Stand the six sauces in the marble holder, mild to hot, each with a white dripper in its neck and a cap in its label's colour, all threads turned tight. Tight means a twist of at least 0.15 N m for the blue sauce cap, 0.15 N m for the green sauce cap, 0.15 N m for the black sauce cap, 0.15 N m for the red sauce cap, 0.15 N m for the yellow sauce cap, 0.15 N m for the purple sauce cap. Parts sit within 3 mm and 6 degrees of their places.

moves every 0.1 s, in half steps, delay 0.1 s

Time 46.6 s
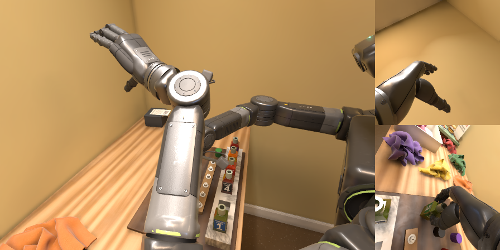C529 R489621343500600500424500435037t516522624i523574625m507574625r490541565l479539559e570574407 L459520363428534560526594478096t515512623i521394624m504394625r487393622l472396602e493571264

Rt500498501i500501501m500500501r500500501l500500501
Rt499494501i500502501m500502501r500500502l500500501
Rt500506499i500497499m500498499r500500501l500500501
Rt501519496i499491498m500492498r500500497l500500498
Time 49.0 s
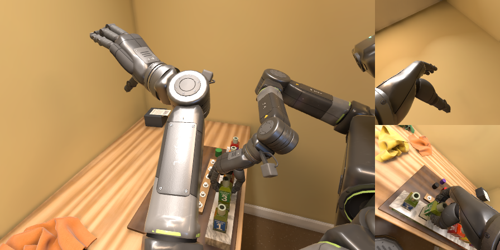C529 R526610349500600500405500532030t515525624i524571625m506571625r490542556l478541551e578553415 L459520363428534560526594478096t515512623i521394624m504394625r487393622l472396602e493571264

R504502500504502502500
R506506499506502506500
R506514499505502504500
R504520500
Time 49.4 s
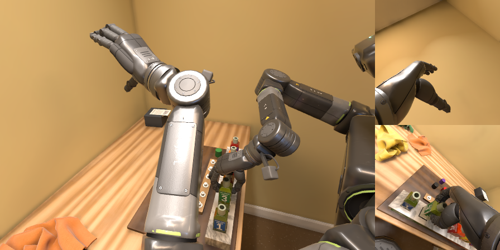C529 R526611349498600502406498533030t515525624i524571625m506571625r490542556l478541551e577553414 L459520363428534560526594478096t515512623i521394624m504394625r487393622l472396602e493571263

R503526501e490530499
R503528501e490546506
R503524501e491542505
R503516501e496522500
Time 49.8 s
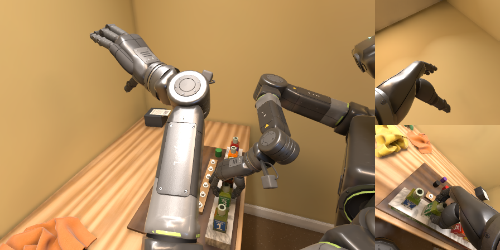C529 R526616349498600503406497534030t515525624i524571625m506571625r490542556l478541551e576558414 L459520363428534560526594478096t515512623i521394624m504394625r487393622l472396602e493571264

R503508501e498508501
Re499500498
hold
hold
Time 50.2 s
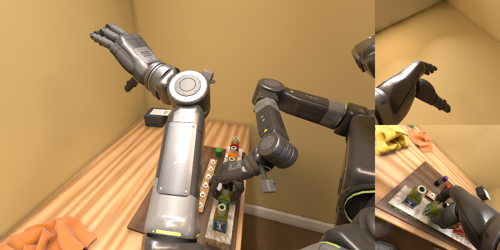C529 R526619349498600503406497534030t515525624i524571625m506571625r490542556l478541551e575561414 L459520363428534560526594478096t515512623i521394624m504394625r487393622l472396602e493571264

Rt501512497i499494499m500494498
Rt501500500i500500501m500499500
Rt500499500i500501500m500501500
Rt500499500i500502500m500502500
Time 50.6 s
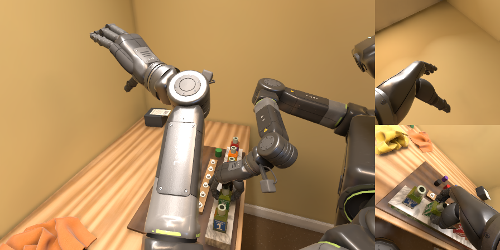C529 R526619349498600503406497534032t515524624i523571625m506571625r490542556l478541551e575561414 L459520363428534560526594478096t515512623i521394624m504394625r487393622l472396602e493571264

Rt500499500m500502500
Rt500498500i500503500m500503500
Rt500490500i500508500m500508500r500499502l500499501
Rt500487500i500511500m500511500r500498506l501498505
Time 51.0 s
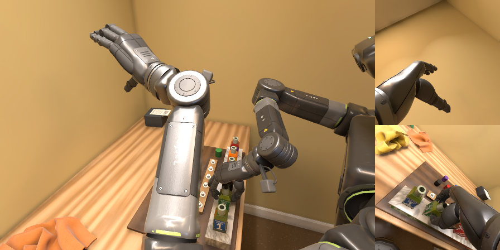C529 R526619349498600503406497534036t515522624i523574625m506574625r490542556l478541551e575561414 L459520363428534560526594478096t515512623i521394624m504394625r487393622l472396602e493571264

Ri500508500m500508500l500499504
Rl500499502
Rr500500502l500500502
Rr500500502
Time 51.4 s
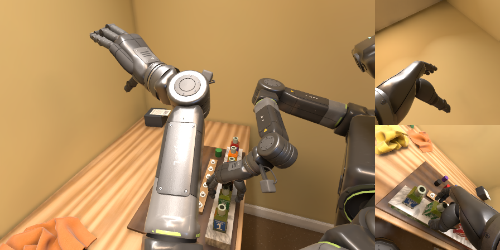C529 R526619349498600503406497534058t515510624i523584625m506584625r490540562l478540555e575561414 L459520363428534560526594478096t515512623i521394624m504394625r487393622l472396602e493571264

Rr500500502
R503494501r500500502l501500502
R503484501r500500502
R503468501
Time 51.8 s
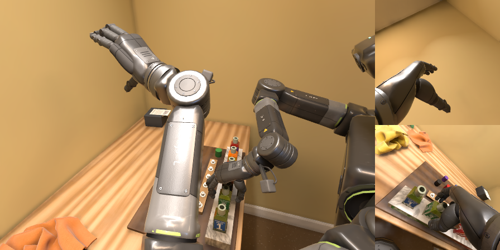C529 R526619349498600503406497534060t515509624i524584625m506584625r490540564l478540557e575561414 L459520363428534560526594478096t515512623i521394624m504394625r487393622l472396602e493571264

R502452499500498500500r500500501l500500501
R498440501500494500500
R489430504499480498500e522456513
R475422508498462497500e533450524
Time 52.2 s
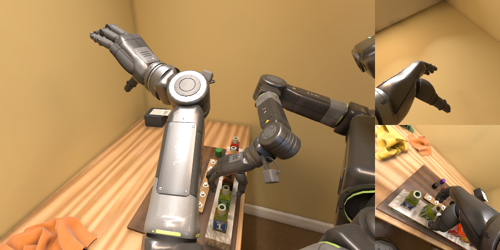C529 R526610349498600503405497532060t515509624i524584625m506584625r490540566l478539559e576557415 L459520363428534560526594478096t515512623i521394624m504394625r487393622l472396602e493571264

R467428511495454496500e532470530
R468454510496458498500e519496524
R480480505497470499500
R492492502
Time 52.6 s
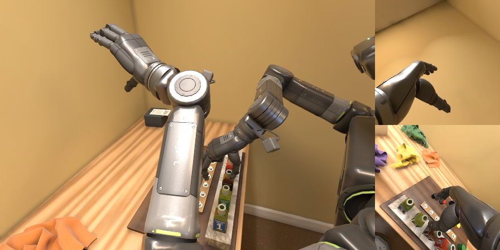C529 R520598350500600501400500507060t515509624i523584625m506584625r490540566l478539559e582550420 L459520363428534560526594478096t515512623i521394624m504394625r487393622l472396602e493571264

hold
hold
R504498500500500500500
R503498501
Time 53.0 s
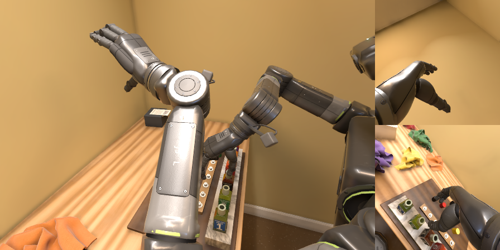C529 R518596351500600500400500498060t515509624i523584625m506584625r490540566l478539559e583551421 L459520363428534560526594478096t515512623i521394624m504394625r487393622l472396602e493571264

hold
hold
Rt500498501i499503501m500495499
Rt500491501i497511501m499482490
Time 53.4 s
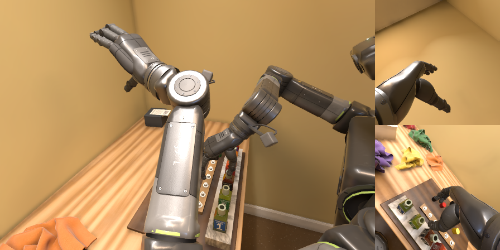C529 R518596351500600500400500498060t515509624i523584625m506584625r490540566l478539559e582551421 L459520363428534560526594478096t515512623i521394624m504394625r487393622l472396602e493571264

Rt500484500i494516500m499464470
Rt501483498i494516497m500467456
Rt501488498i495509497m501482463
hold
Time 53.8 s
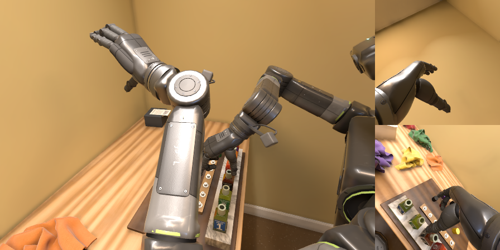C529 R518596351500600500400500498066t515494624i518602625m505548594r490540566l478539559e582551421 L459520363428534560526594478096t515512623i521394624m504394625r487393622l472396602e493571264

Rm501499493
Rm500500498
Rt500503501i500498500
R500502500500494500500t500508501i500493500
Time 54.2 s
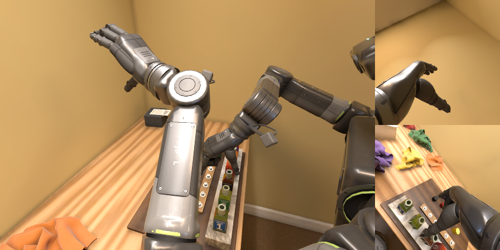C529 R518596351500600500400500498069t516488623i515601625m506543574r490540566l478539559e582551421 L459520363428534560526594478096t515512623i521394624m504394625r487393622l472396602e493571264

R497508502500488500500t500511501i500491500
R495510503500484500500t499512500i499493499
R495510503500484500500t499512500i499491499
R495508503500484500500t500512500i500490500
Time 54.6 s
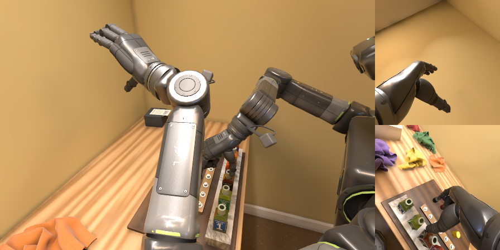C529 R517597351501600501400501492055t516498624i515591626m506544574r490540566l478539559e582554422 L459520363428534560526594478096t515512623i521394624m504394625r487393622l472396602e493571264

R495510503500484500500t500513500i500489500
R492518502498480501500t500511500i500488500
R490526503498474501500t500510500i500488500
R489530504500472500500t500509500i500488500
